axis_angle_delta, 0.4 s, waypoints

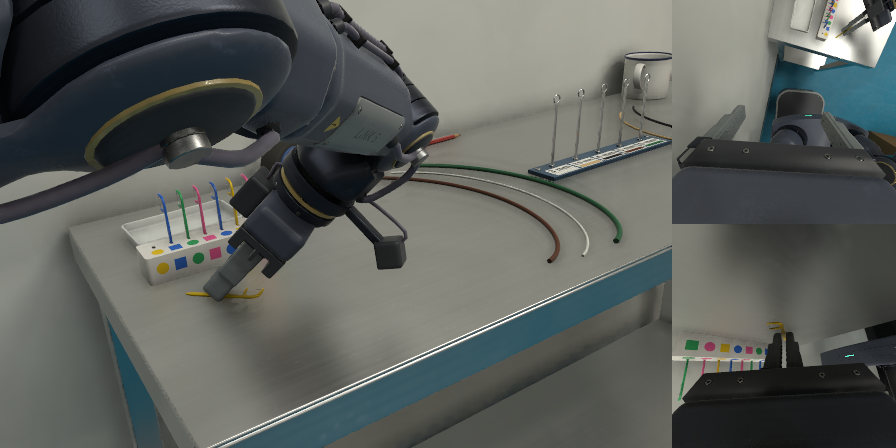R 537 -32 816, -43 56 -70, -80 -61 0, 6. L 289 194 1176, 17 0 -99, 0 -100 0, 110. Camera 289 -514 1089, 58 72 -39, 76 -65 -6

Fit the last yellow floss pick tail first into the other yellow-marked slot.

right position: 0.0 0.0 0.8; rotation: -0.35 -0.94 -0.03 0.6; gripper: 0.0
left position: 0.0 0.0 0.0
